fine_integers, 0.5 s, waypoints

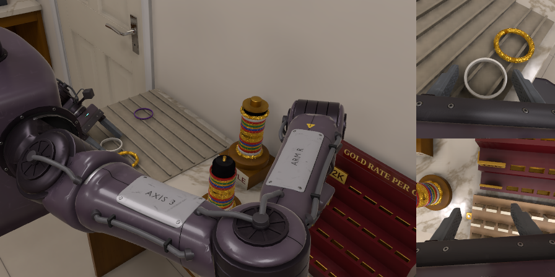R 474 -344 168, 19 20 -96, 21 -97 -15, 78. L 371 245 24, 43 -64 -64, -83 -56 0, 84. Base. Camera -62 -659 797, 54 59 -61, 76 -65 5
47424,-34394,16766,-29330,-2849,-3172,7800,37072,24510,2417,22380,-11878,10451,8385,0,0,0

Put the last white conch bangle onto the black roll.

47385,-34399,16817,-29321,-2849,-3187,7800,37072,24503,2447,22360,-11908,10432,6432,8,-6,1
